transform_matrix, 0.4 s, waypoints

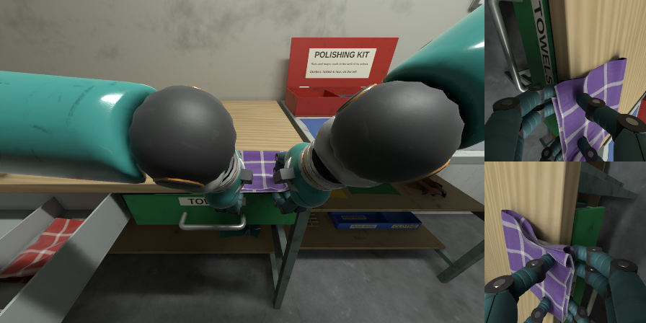R 462 -77 822, 62 12 -77, -76 -15 -63, 18, tips 0 -22 146, 12 14 147, -12 13 147. L 463 15 822, 64 -11 -76, 75 -13 65, 19, tips 0 22 146, 12 -14 147, -12 -14 147. Base. Head 0 33. Camera 197 0 1056, 84 0 -54, 0 -100 0
right matrix: 0.192 -0.759 0.623 0.462 -0.981 -0.147 0.124 -0.077 -0.002 -0.635 -0.773 0.822; gripper: 0.018; thumb: 0.000 -0.022 0.146; index: 0.012 0.014 0.147; middle: -0.012 0.013 0.147
left matrix: 0.170 0.750 0.640 0.463 0.985 -0.132 -0.108 0.015 0.004 0.649 -0.761 0.822; gripper: 0.019; thumb: 0.000 0.022 0.146; index: 0.012 -0.014 0.147; middle: -0.012 -0.014 0.147
base: 0.000 0.000 0.000
head: 0.000 0.576

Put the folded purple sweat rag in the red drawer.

right matrix: 0.184 -0.760 0.623 0.453 -0.983 -0.141 0.118 -0.076 -0.002 -0.634 -0.773 0.832; gripper: 0.009; thumb: 0.000 -0.021 0.145; index: 0.012 0.005 0.147; middle: -0.012 0.003 0.147
left matrix: 0.171 0.750 0.639 0.454 0.985 -0.133 -0.107 0.014 0.004 0.648 -0.761 0.832; gripper: 0.011; thumb: 0.000 0.021 0.145; index: 0.012 -0.005 0.147; middle: -0.012 -0.005 0.147
